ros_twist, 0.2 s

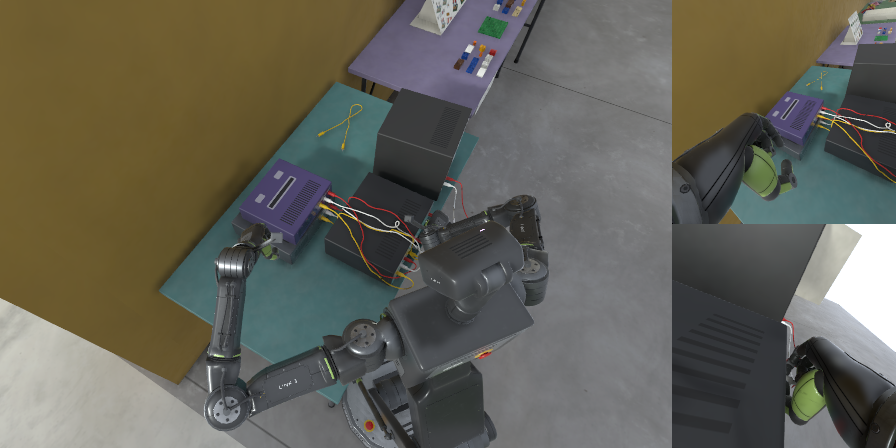R 458 -262 53, 36 -9 -93, 46 -85 26, 1, tips 15 35 106, 19 56 109, 7 46 63, -10 43 55, -22 42 51. L 378 335 420, 0 -42 -91, -100 1 0, 11, tips 18 -29 106, 17 -65 107, 6 -43 74, -10 -40 66, -21 -39 60. Base. Camera -156 361 1391, 48 -18 -86, -36 -93 0

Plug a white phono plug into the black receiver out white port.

right_twist: {linear: {x: 0.012, y: 0.008, z: 0.000}, angular: {x: 0.03, y: -0.04, z: -0.23}}
right_gripper: {position: 0.000}
right_thumb: {thumb_x: 0.000, thumb_y: 0.000, thumb_z: 0.000}
right_index: {index_x: 0.000, index_y: 0.000, index_z: 0.000}
right_middle: {middle_x: 0.000, middle_y: 0.000, middle_z: 0.000}
right_ring: {ring_x: 0.000, ring_y: 0.000, ring_z: 0.000}
right_little: {little_x: 0.000, little_y: 0.000, little_z: 0.000}
left_twist: {linear: {x: -0.002, y: -0.001, z: 0.001}, angular: {x: 0.01, y: -0.01, z: 0.00}}
left_gripper: {position: 0.011}
left_thumb: {thumb_x: 0.000, thumb_y: 0.000, thumb_z: 0.000}
left_index: {index_x: 0.000, index_y: 0.000, index_z: 0.000}
left_middle: {middle_x: 0.000, middle_y: 0.000, middle_z: 0.000}
left_ring: {ring_x: 0.000, ring_y: 0.000, ring_z: 0.000}
left_little: {little_x: 0.000, little_y: 0.000, little_z: 0.000}
cmd_vel: {linear: {x: 0.000, y: 0.000}, angular: {z: 0.00}}
